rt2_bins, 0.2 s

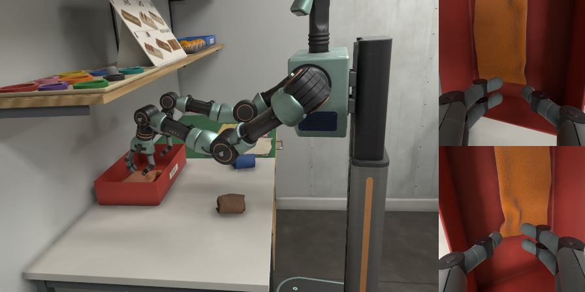R 727 -81 123, 32 11 -94, 94 10 33, 24, tips 0 -21 146, 12 20 147, -12 20 147. L 708 115 123, 34 -8 -94, -94 -10 -34, 24, tips 0 22 145, 12 -20 146, -12 -20 146. Base. Camera 0 1217 630, 31 -90 -32, -95 -30 -7

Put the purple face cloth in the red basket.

0 123 128 140 127 133 127 205 128 128 128 128 128 128 128 128 128 123 127 139 130 133 130 206 128 128 128 128 128 128 128 128 128 128 128 128
